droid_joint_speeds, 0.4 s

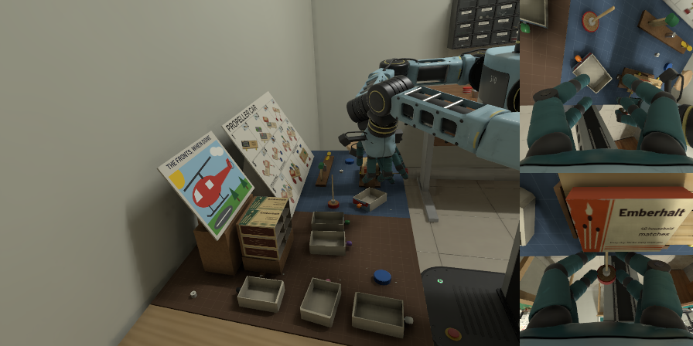R joints 94 -2 -98 78 -60 89 -13, 337 92 35, -43 -1 -91, 1 -100 0, 24, tips 19 -20 132, 19 20 131, -19 21 131, -19 -20 131. L joints 88 79 -77 127 -76 76 -24, 410 213 105, 16 -38 -91, 28 -87 41, 42, tips 19 28 131, 19 -29 131, -19 -29 131, -19 29 131. Torso joints 566. Base. Camera 405 947 450, 35 -84 -41, -94 -32 -14

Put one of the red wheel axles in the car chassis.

[0.00, 0.00, 0.00, 0.00, 0.00, 0.00, 0.00, 0.79, 0.000, 0.000, 0.000, 0.000, 0.000, 0.000, 0.000, 0.000, 0.000, 0.000, 0.000, 0.000, 0.00, 0.00, 0.00, 0.00, 0.00, 0.00, 0.00, 0.62, 0.000, 0.000, 0.000, 0.000, 0.000, 0.000, 0.000, 0.000, 0.000, 0.000, 0.000, 0.000, 0.000, 0.000, 0.000, 0.000]
